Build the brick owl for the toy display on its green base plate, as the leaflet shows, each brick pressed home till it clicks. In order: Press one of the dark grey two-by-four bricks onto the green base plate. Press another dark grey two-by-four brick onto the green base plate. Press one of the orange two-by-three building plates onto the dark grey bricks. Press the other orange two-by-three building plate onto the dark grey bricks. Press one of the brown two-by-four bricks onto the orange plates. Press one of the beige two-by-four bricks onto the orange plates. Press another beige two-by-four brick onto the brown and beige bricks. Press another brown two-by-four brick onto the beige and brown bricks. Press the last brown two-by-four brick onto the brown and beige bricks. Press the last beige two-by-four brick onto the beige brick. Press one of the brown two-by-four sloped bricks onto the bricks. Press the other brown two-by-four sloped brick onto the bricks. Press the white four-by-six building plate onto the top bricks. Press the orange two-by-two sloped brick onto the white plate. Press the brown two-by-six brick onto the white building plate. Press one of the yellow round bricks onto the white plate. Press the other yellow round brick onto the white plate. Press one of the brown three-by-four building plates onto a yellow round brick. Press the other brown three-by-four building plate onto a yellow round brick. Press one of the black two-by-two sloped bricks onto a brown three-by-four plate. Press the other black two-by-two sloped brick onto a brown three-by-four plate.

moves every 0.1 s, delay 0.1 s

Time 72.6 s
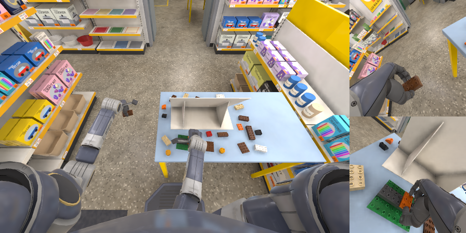C556 R525684326500600500513500599022t517521605i517572606m507545563r490543556l478541551e504614228 L423670369500600499529499404025t514473624i523433625m506433625r490457556l478459551e417623266 E500556

R500496499t500499501i500501501m500499505r500499502l501498502
R501495499m500499506r500496504l501497503
R501494499t499499501i499501501m500500506r500498506l500499505
R501493499t499499501i499501501m500500506r500499504l500500504
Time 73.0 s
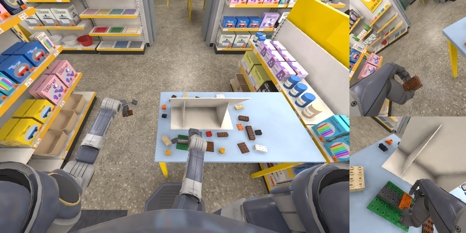C556 R525683327500600500513500599023t517520606i517573606m507544568r490540559l479539553e504613228 L423670369500600499529499404025t514473624i523433625m506433625r490457556l478459551e417624266 E500556

Rm500499505r500500502l501499503
R500498499m500499504r500500502l501499503
Rr500500502l500500502
Rr500500502
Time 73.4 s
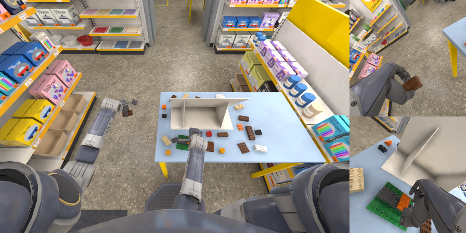C556 R525681326500600500513500599024t516520606i516574607m507543573r490540563l479538558e503613227 L423670369500600499529499404025t514473624i523433625m506433625r490457556l478459551e417623266 E500556

R502499500r500500502l500500501
R508493501r500500502l500500501
R516487504500499501500
R532491508
